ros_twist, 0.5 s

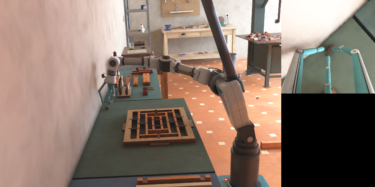R 852 -429 51, 27 3 -96, -92 -31 -26, 33, tips 0 -23 200, 20 12 200, -20 12 199. Base. Camera 555 1545 710, 2 -96 -29, -100 -1 -6

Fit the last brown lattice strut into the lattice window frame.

twist: {linear: {x: -0.002, y: -0.001, z: -0.003}, angular: {x: 0.00, y: 0.00, z: 0.00}}
gripper: {position: 0.033}
thumb: {thumb_x: 0.000, thumb_y: 0.000, thumb_z: 0.000}
index: {index_x: 0.000, index_y: 0.000, index_z: 0.000}
middle: {middle_x: 0.000, middle_y: 0.000, middle_z: 0.000}
cmd_vel: {linear: {x: 0.000, y: 0.000}, angular: {z: 0.000}}
